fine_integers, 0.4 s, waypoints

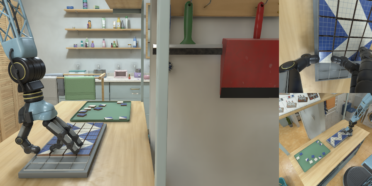R 650 -131 30, 14 1 -99, 98 12 14, 32, tips 0 -29 158, 30 109 169, 0 26 160, -30 110 169. Camera 1041 -839 364, -10 98 -18, 99 10 0
64981,-13145,2953,20178,22779,1542,3172,0,-2928,15785,3034,10868,16891,0,2575,16048,-3034,10956,16871

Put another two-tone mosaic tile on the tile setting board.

64967,-13151,2903,20178,22777,1548,3215,0,-3026,15778,3034,10865,16917,0,2680,16049,-3034,10947,16884
